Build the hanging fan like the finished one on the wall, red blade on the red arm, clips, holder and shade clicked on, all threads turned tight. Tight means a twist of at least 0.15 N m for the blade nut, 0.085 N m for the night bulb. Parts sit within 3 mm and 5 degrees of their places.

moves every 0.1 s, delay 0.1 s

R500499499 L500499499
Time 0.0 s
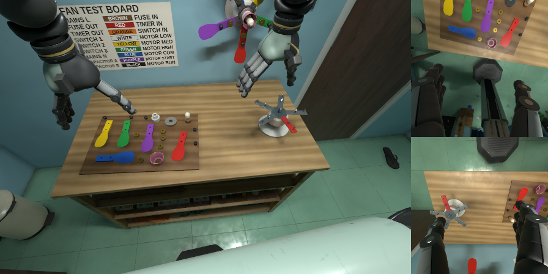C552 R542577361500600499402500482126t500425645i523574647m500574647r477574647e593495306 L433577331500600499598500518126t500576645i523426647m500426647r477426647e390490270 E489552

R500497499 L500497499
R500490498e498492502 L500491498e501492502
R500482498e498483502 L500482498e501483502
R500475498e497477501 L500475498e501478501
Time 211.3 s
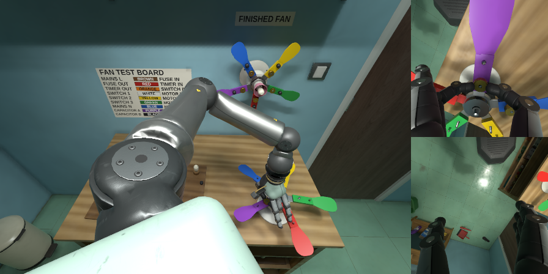C542 R631579221499600499457500590126t500425645i523574647m500574647r477574647e591497158 L557664339503600494455507589018t500519629i523406636m500484629r477404634e493563370 E564542

Li500493494
Lr500499499
Li500493494
hold
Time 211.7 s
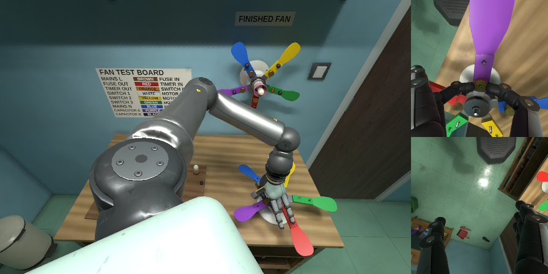C542 R631579221499600499457500590126t500425645i523574647m500574647r477574647e591497158 L557664339503600494455507589018t500519629i523400632m500484629r477397629e493563370 E564542

hold
hold
L499500498500522500500
L499500498501545500500
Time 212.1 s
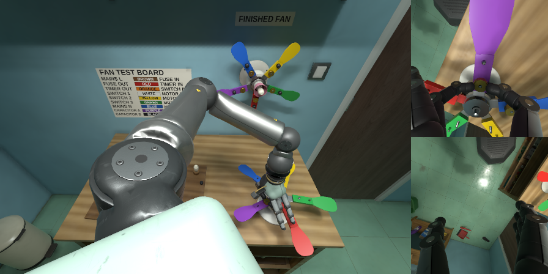C542 R631579221499600499457500590126t500425645i523574647m500574647r477574647e591497158 L557664339503600494455507589018t500519629i523396628m500484629r477397628e493563370 E564542

L499500498501554500500
L498500499501554500500e512493498
L498500499501553500500
L498500499501553501500
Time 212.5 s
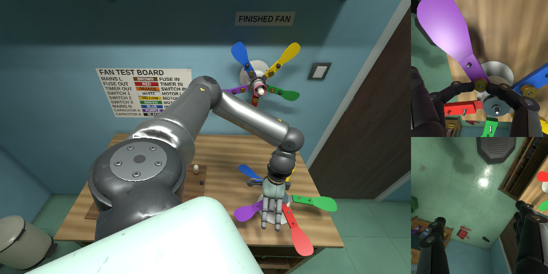C542 R631579221499600499457500590126t500425645i523574647m500574647r477574647e591497158 L557664338499600493526507596018t500519629i523396628m500484629r477397628e497561369 E564542

L498500500501554501500
L498500500501554500500e512493497
L498500500501554500500
L499499501500553500500
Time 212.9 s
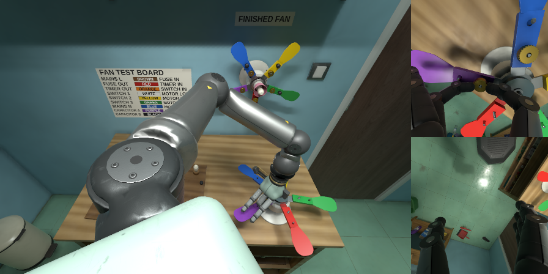C542 R631579221499600499457500590126t500425645i523574647m500574647r477574647e591497158 L556664339494600497588507548018t500519629i523396628m500484629r477397628e502558369 E564542

L499500501500553500500
L499500501501550500500e510491497
L499499501501539500500
L499500501500526500500
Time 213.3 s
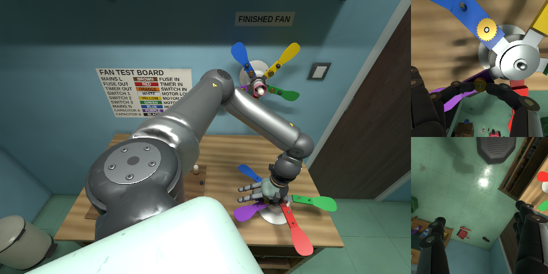C542 R631579221499600499457500590126t500425645i523574647m500574647r477574647e591497158 L556665339493600502596507472017t500519629i523396628m500484630r477397628e505555368 E564542

L499500501500520500500
L499499501500519499500
L500500501500519499500
L500500501500519500500
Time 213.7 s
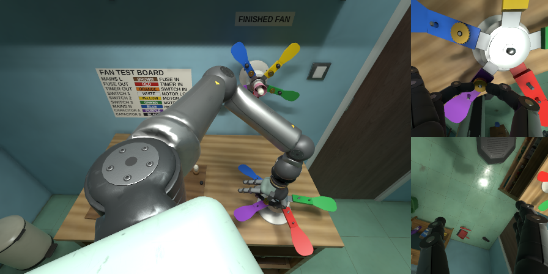C542 R631580221499600499457500590126t500425645i523574647m500574647r477574647e591497158 L556665339494600504580507441017t500519629i523396628m500484630r477397628e506554368 E564542

L500500501500519500500
L500500501500517500500
L500500501500511500500
hold
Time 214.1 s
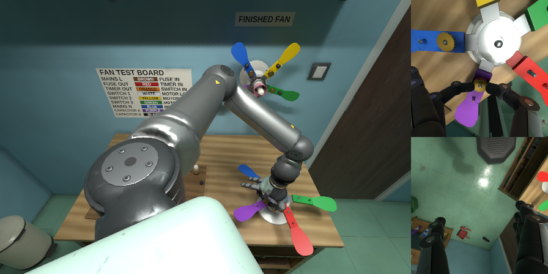C542 R631579221499600499457500590126t500425645i523574647m500574647r477574647e591497159 L556665339496600505561507421018t500519629i523396628m500484630r477397628e506553368 E564542

hold
L499499500
hold
hold
hold
